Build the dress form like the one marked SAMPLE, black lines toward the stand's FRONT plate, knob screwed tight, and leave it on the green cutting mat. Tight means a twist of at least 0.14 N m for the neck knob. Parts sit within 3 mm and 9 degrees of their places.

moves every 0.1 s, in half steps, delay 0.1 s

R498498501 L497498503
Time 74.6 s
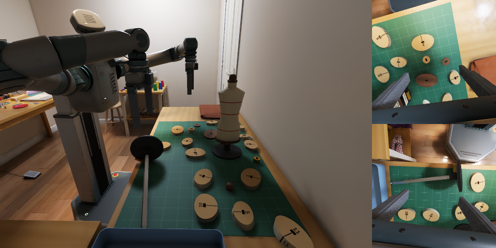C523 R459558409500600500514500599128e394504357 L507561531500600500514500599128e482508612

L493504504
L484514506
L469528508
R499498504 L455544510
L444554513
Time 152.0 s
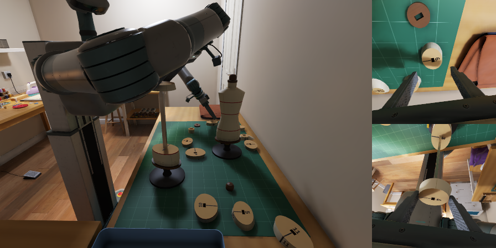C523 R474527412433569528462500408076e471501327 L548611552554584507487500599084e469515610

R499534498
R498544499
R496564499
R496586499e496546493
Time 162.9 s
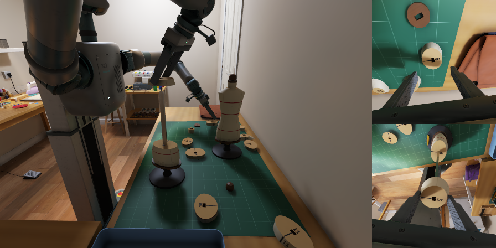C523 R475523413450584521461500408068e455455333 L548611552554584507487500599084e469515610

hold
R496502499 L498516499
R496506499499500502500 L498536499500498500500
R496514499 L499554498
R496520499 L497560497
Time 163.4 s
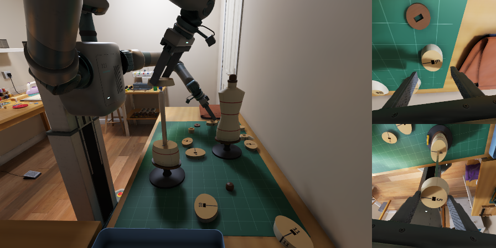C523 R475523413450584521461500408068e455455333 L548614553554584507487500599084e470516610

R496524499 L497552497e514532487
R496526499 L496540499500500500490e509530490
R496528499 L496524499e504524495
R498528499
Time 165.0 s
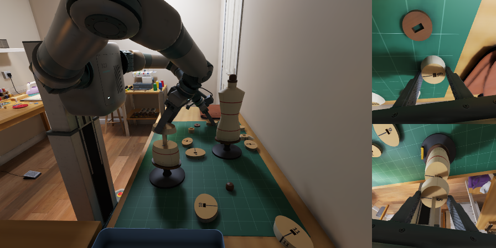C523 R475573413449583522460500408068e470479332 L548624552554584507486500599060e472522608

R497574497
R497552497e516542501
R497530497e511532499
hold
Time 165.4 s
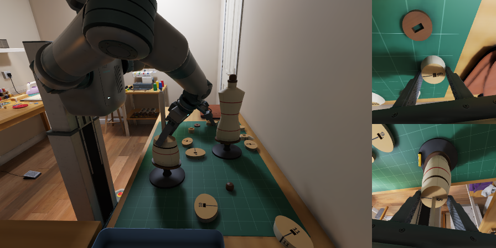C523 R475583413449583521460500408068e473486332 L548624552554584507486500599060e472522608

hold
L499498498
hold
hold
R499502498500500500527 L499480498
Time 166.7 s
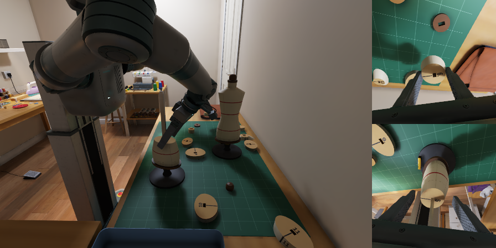C523 R480580410450584521462500408095e472486332 L541601543547586517464501593060e476515606

R604508414492482479508 L429410408497450512500
R610528403490478476500 L431418407497448510500
R611540397489476472508 L433422408495448509500
R614544396490474470500e509516505 L436428411496448507500
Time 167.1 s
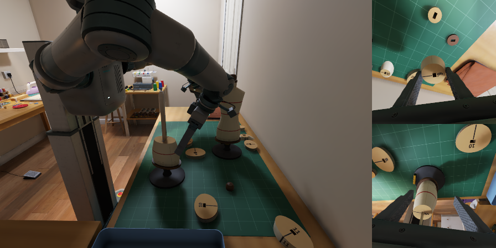C523 R497581397457589513470500405111e472485332 L531587529536589526440501580060e489508594

R614546396491472466509e505526497 L440430414494448507500e567458399
R617546399492470464500e502532492 L441434416494448507500e559448396
R619546399491468460508 L442434419494448505500e550430394
R620544402493468458500 L444436419494448505500e540422397
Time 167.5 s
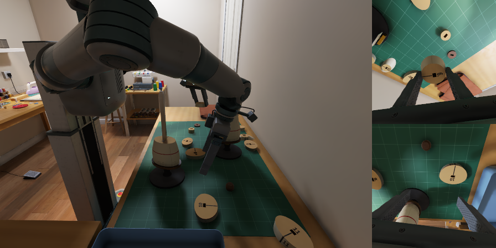C523 R516589382472596505485500401128e473489331 L523576515525591532420501560060e501502579

R620542402494466457500 L448438420497448503500e532412399
R622540404498466458500 L450440423497448503500e524420403
R621540406498466458500 L452440423498448501500e519432406
R623540407499468460500 L452442423498448501500
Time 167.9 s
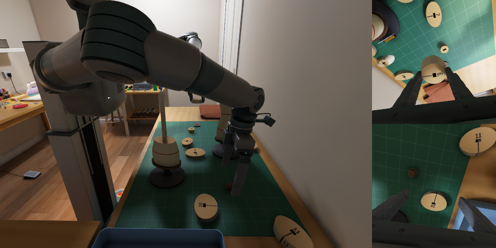C523 R538596366496600500505501400128e471495328 L514565500512592536405500532060e508486559

R622538409500470463500 L452442423498448501500
R624538409502472465500 L453442424498448499500
R623538413504474466500 L453442424500450500500
R618538418505476470500 L453442424502450501500
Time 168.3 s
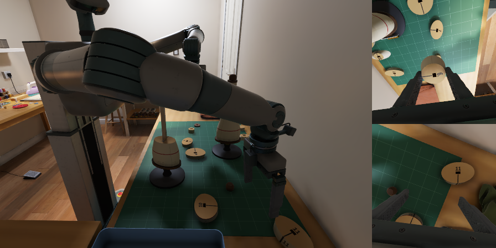C523 R555602354511599503519500402128e472502327 L508558489503593537400500507060e510480549

R607538425504480472500 L453440424502450501500
R586538442505484476500 L454440422504448501500
R562536458503488482500 L455440420504448501500e492458419
R536524477501492488500 L453438418506448502500e489456418
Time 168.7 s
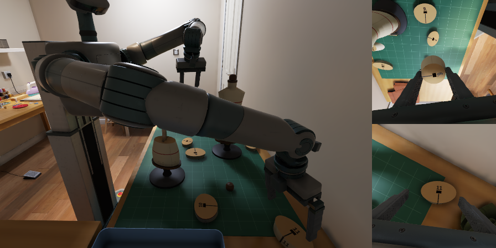C523 R573609342525597509531501405128e475516330 L501547475491592538403500476060e510472533

R517512490 L452436415506448502500e484456418
L452434413506448502500e482460418
L452434409505450504500e480464417
L451432402507450504500
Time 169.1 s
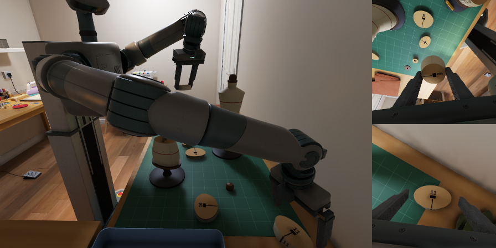C523 R576611340527596509533500405128e476518331 L495538463480591537412500452060e508466523

L451434396507450506500
L449432389507450506500
L447436382506450508500
L443440375506450508500
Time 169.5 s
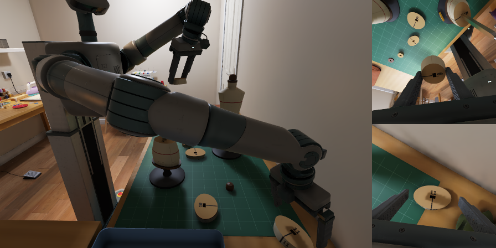C523 R576611340527596509533500405128e476518331 L488528445468588534428500430060e505461509

L442450371506452508500
L441470372504454507500
L445488380504458507500e472508404
L453504403502466507500
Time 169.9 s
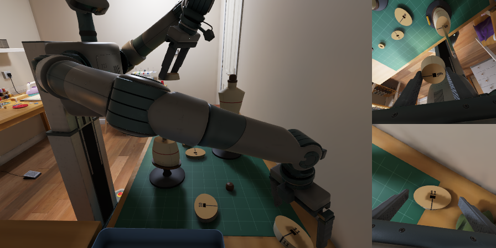C523 R576611340527596509533500405128e476518331 L479521422455585526451500413060e499459490

L464512429501476504500
L477512458499486502500
L489508482499492502500
hold
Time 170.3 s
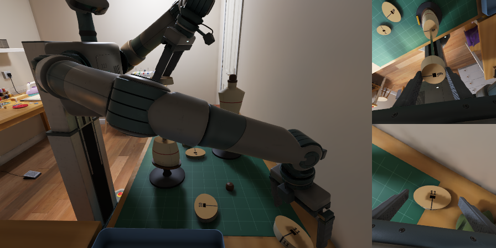C523 R576611340527596509533500405128e476518331 L476522413451584522460500408060e498460483

hold
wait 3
L496498505
R498496506 L496500507
hold
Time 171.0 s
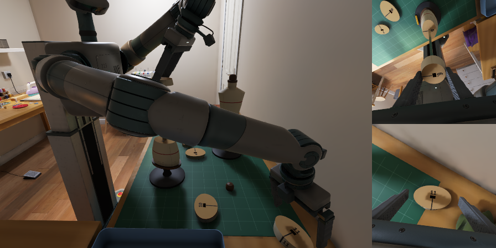C523 R576611340527596509533500405128e476518331 L475523412450584521461500408060e498460483

hold
hold
hold
L499500504
L498504506500498500500
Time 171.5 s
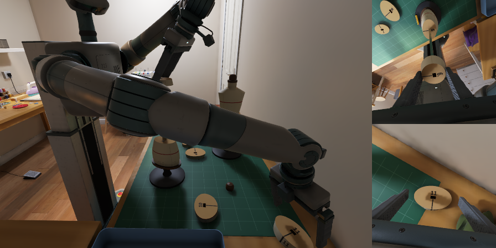C523 R576611341527596509533500405128e476518331 L475523413450584521461500408060e498460483

L498512506
L496518505
L497524503
L498526501
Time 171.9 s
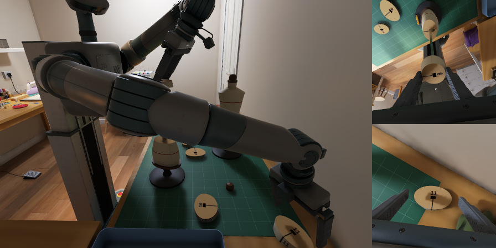C523 R576611341527596509533500405128e476518331 L475525413449584521462500407060e498461484

L498528501
L497530503
L499536504
L499546504
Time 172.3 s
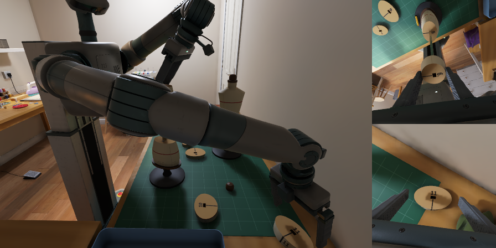C523 R576611341527596509533500405128e476518331 L475531413449584521462500407060e500464484

L499568504
L497592503
L499616504
L499634502
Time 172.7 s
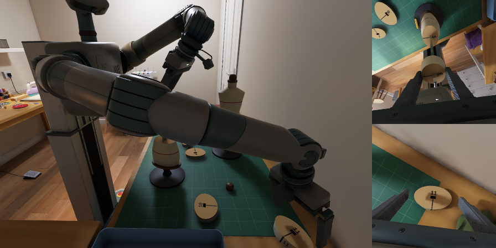C523 R576611341527596509533500405128e476518331 L475544413449584521462500407060e503470483

L499642502e521576477
L497644503
L497630503
L497610503
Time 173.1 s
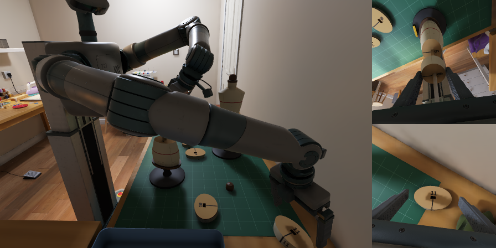C523 R576611341527596509533500405128e476518331 L475566413449583521462500407060e506482480

L498582501
L499558504
L497534503
hold
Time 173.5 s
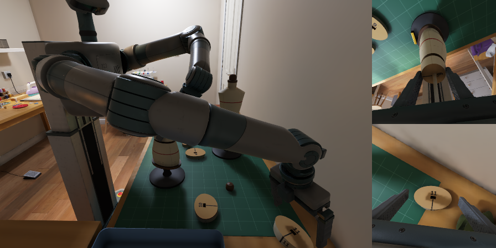C523 R576611341527596509533500405128e476518331 L475577413449584521462500407060e508488479

hold
hold
L499500502501500498526
hold
hold
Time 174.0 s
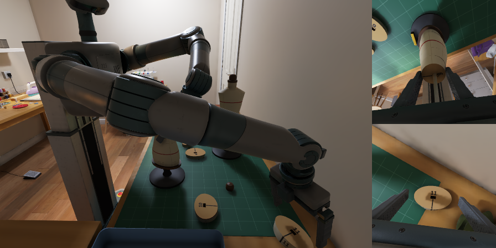C523 R576611341527596509533500405128e476518331 L475578413450584521462500407064e508489478

hold
L499496502
L509486496
L525472493
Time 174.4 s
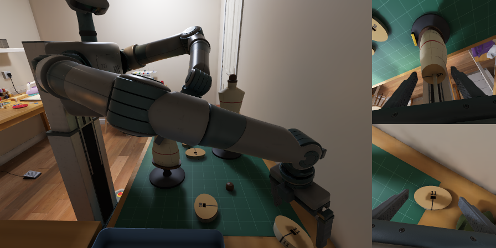C523 R576611341527596509533500405128e476518331 L475578413450584521462501407086e508489478

L547452497499508502500
L568440509500518500500
L581440542500530500500
L584450575500540500500
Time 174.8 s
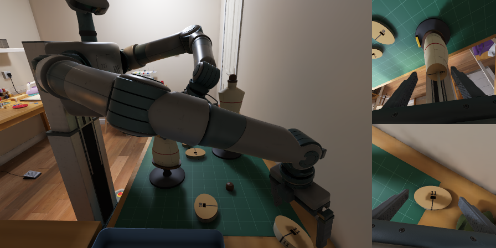C523 R576611341527596509533500405128e476518331 L483572413451584523457500410086e507488478

L579468600500548500500
L570484610502550501500
L557498610502552501500
L548510608502552501497e516496546
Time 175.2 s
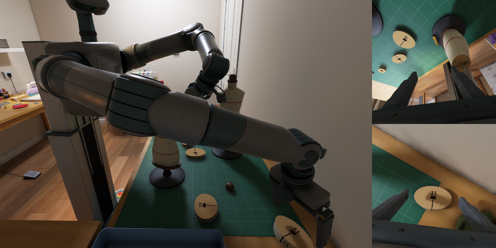C523 R576611341527596509533500405128e476518331 L495567428458584535436500423086e509485484

R498496501 L539520603502552501500e514498544
L534526599502552501500e513500541
L526534595500552500500
L522538590500552500500
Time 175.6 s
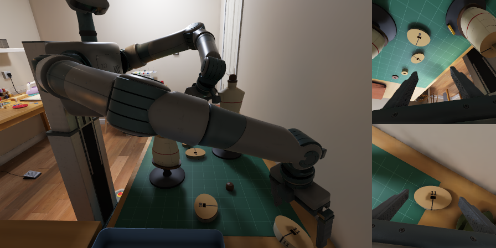C523 R576611341527596509533500405128e476518331 L502571446471584547415500447083e512484494

L517544586500552500500
L513548583500552500500
L509554582500550500500
L506560581500550500500
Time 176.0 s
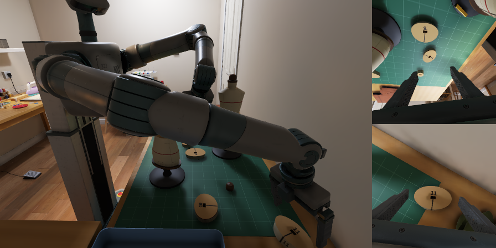C523 R576611341527596509533500405128e476518331 L504577457483584552405500470083e513485499

L502566580500550500500
L497574580500552500500
L493582581500552500500e512532529
L489592580500552500500
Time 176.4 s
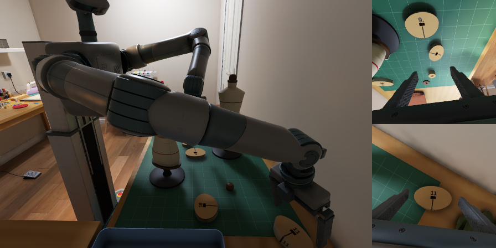C523 R576611341527596509533500405128e476518331 L504590472501584555400500501083e516490506

L484598575498548499500
L480600567498544499500
L483586551498536499500
L486568533499528502500
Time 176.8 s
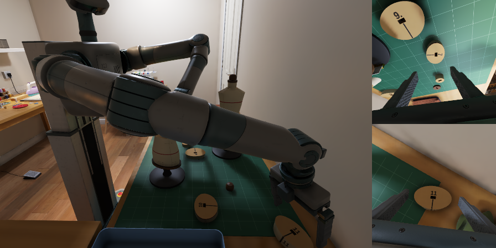C523 R576611341527596509533500405128e476518331 L502604481513584553403501523083e517495509

L491542518499518502500
hold
hold
hold
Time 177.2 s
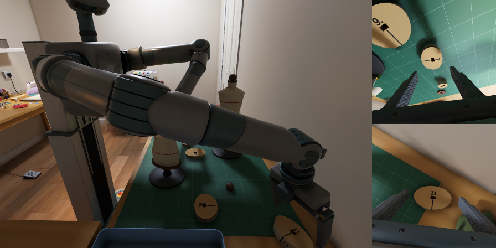C523 R576611341527596509533500405128e476518331 L501611484518584551406500533083e518501509

hold
L499518502
L500536500500498500500
L500554500e503562497
L502560501e505576510
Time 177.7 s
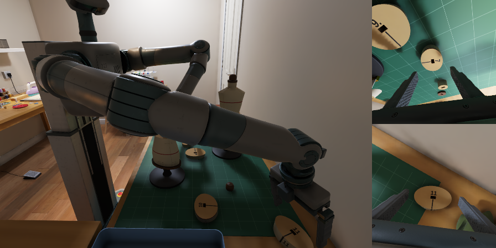C523 R576611341527596509533500405128e476518331 L501613484518584551406500533083e518503509

L499554502e503572511
L499542502
L498524501
L499512502
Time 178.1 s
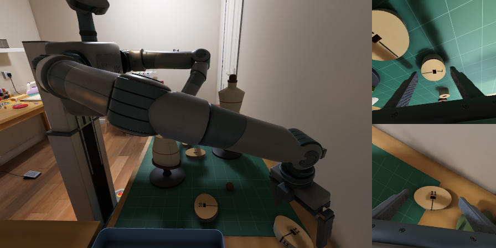C523 R576611341527596509533500405128e476518331 L501623484517584552405499532083e519515510

hold
L499500502501500498460
L499498502501500498460
L498498501500500500460
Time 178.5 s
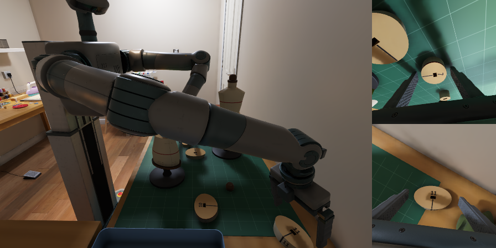C523 R576611341527596509533500405128e476518331 L501624484518584552405500532083e519515510

hold
hold
L499498502498500499460
L499496502498500499490
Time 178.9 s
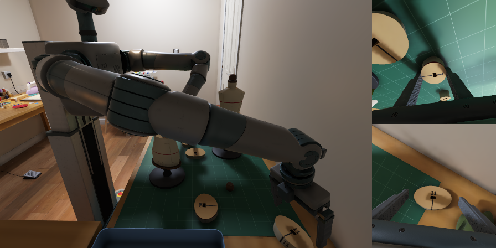C523 R576611341527596509533500405128e476518331 L501624484518584552405500533058e519515510

L499484502500500500490
L498464501500498500490
L495436496500494500500
L491408489500486500500
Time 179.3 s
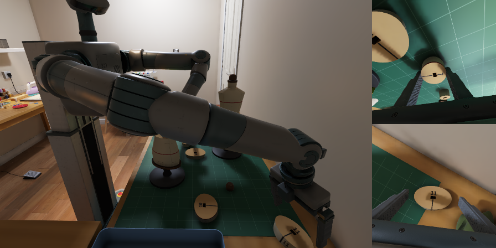C523 R576611341527596509533500405128e476518331 L501622484518584551405500532058e519514510

L484386475500478500500
L480374463500470500500e492418491
L474368453502464501500e489416482
L470368445502460501500
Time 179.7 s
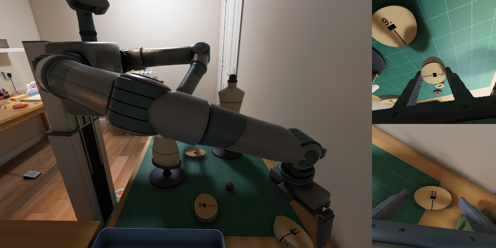C523 R576611341527596509533500405128e476518331 L499606481513584552403500523058e518503511

L469368441502456501500
L467370440500454500500
L468374439500452500500
L467378440500450500500
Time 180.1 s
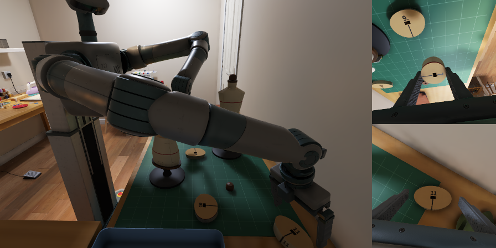C523 R576611341527596509533500405128e476518331 L495583470498584554400500497058e515488507

L467384440502450501500
L469388441502450501500e477440479
L469392441500450500500
L470394439500450500500
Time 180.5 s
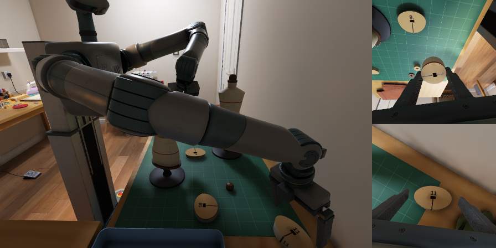C523 R576611341527596509533500405128e476518331 L491567461485584553404500473058e513480504

L470394439500450500500
L470394439499450502500
L470392437500450500500
L470392433500450500500
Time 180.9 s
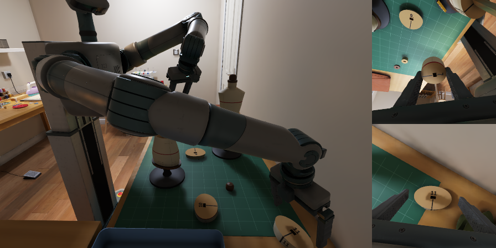C523 R576611341527596509533500405128e476518331 L487550451472584547415500448058e509471502

L467388426500450500500
L467388420498450499500
L466392411498450499500e462450460
L464402402498452499500e459456448
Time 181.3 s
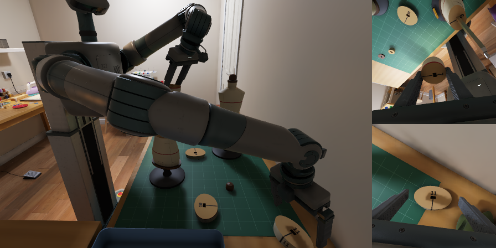C523 R576611341527596509533500405128e476518331 L482531437459584536435500424058e502461497

L462434393499456502500e463476435
L462470393499462502500
L468498409499470502500
L476514431500478500500
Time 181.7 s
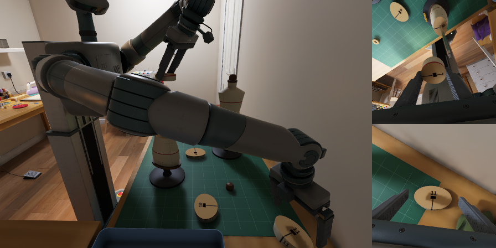C523 R576611341527596509533500405128e476518331 L478521423452584526452500412058e498457489

L485514460
hold
hold
L496500501498498499500
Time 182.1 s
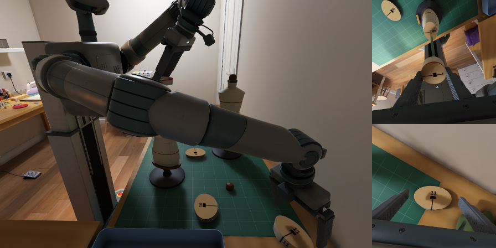C523 R576611341527596509533500405128e476518331 L475523413450584522461501408058e497458483

L497498503
hold
hold
L497500503
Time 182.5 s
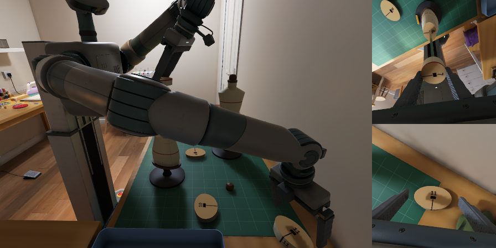C523 R576611341527596509533500405128e476518331 L475523413450584521461500408058e497458483

L497504503
L497512503
L499520502
L499524502
